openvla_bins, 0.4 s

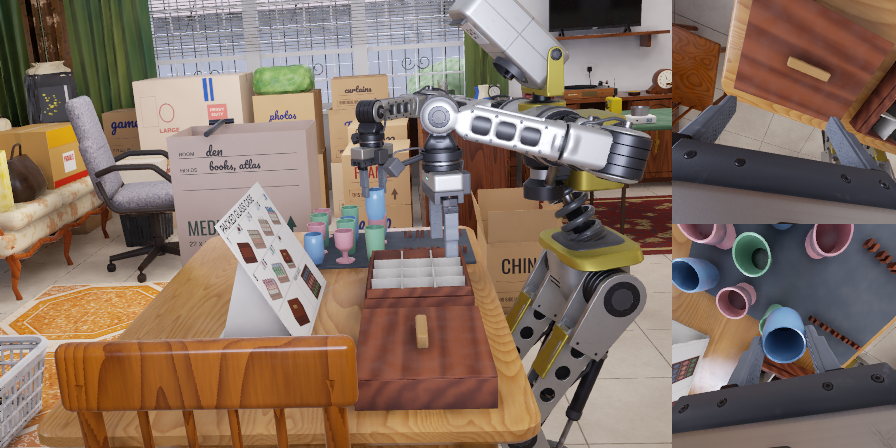R 101 -87 1962, 7 97 25, 77 -21 61, 50. L 180 27 1238, 6 97 24, -6 -24 97, 110. Base. Camera 1354, -6 -97 -25

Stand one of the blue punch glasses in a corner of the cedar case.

127 146 53 128 128 128 101 128 128 128 128 128 128 255 128 128 128
